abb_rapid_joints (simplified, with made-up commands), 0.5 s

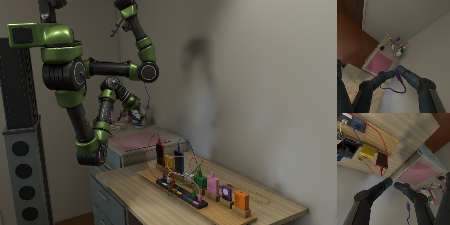R joints -63 17 124 -47 -109 -99, 384 179 311, 30 42 -86, -81 59 1, 49, tips 0 -11 146, 12 103 128, -12 7 147. L joints -11 75 127 96 107 -58, 383 370 761, -10 72 -69, 70 54 46, 50, tips 0 14 145, 12 -103 128, -12 -3 143. Torso joints 628. Base. Camera 147 -1555 748, 22 95 -23, 97 -23 -5
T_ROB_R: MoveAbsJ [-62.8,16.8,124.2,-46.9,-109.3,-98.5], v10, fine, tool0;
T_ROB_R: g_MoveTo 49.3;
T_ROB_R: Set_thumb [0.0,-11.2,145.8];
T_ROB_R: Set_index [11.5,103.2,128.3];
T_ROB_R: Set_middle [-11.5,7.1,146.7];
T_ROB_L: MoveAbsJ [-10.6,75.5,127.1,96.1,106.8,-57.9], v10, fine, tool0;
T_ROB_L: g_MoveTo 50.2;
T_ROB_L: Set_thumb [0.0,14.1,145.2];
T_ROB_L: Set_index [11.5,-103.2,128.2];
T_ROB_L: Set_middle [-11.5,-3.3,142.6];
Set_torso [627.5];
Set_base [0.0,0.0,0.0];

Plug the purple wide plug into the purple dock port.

T_ROB_R: MoveAbsJ [-63.7,17.2,123.9,-48.2,-108.4,-98.8], v20, fine, tool0;
T_ROB_R: g_MoveTo 49.4;
T_ROB_R: Set_thumb [0.0,-11.7,146.0];
T_ROB_R: Set_index [11.5,103.5,128.1];
T_ROB_R: Set_middle [-11.5,6.8,146.6];
T_ROB_L: MoveAbsJ [-11.9,75.9,126.8,94.8,105.9,-59.1], v20, fine, tool0;
T_ROB_L: g_MoveTo 35.5;
T_ROB_L: Set_thumb [0.0,9.9,144.5];
T_ROB_L: Set_index [11.5,-103.4,128.0];
T_ROB_L: Set_middle [-11.5,3.1,139.6];
